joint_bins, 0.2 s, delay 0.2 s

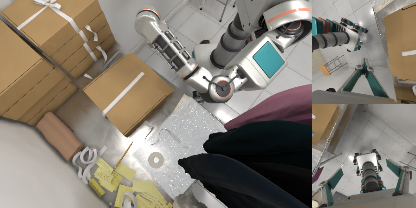R joints 120 11 -80 107 -99 117 -119, 343 5 315, 0 0 -100, 0 -100 0, 144. L joints 87 40 -66 91 -123 140 -72, 506 213 225, -28 -26 -92, 92 19 -34, 0. Torso joints 282. Camera 568 729 946, 1 -30 -95, -100 7 -3

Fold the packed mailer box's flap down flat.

126 128 128 129 128 127 129 255 130 124 105 141 106 105 90 0 130
